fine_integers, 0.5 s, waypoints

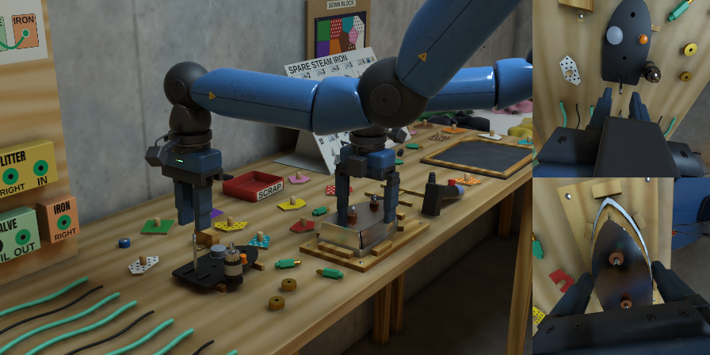R 474 130 67, 0 0 -100, -98 -19 0, 94. L 545 473 120, -1 2 -100, -98 -18 1, 30. Base. Camera -305 1007 536, 73 -60 -33, -64 -77 -2
47376,12964,6656,24186,-20028,-55,9400,54496,47254,12028,-24008,20115,338,3023,0,0,0

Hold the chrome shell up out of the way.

47439,12970,6400,24196,-20036,-48,5400,54481,47251,12034,-24019,20119,307,3023,-1,-6,-3
